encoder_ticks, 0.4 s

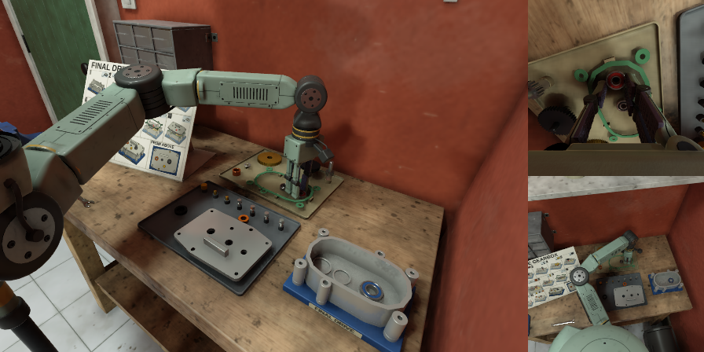R joints -56 103 90 89 77 90 47, 772 97 28, 0 0 -100, -99 -16 0, 30. Torso joints 614. Base. Camera 410 -372 432, 40 74 -54, 89 -46 4
1416,3222,3071,3064,2921,3074,2583,30,614,0,0,2048

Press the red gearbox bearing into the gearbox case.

1417,3239,3056,3053,2904,3092,2583,21,614,0,0,2048
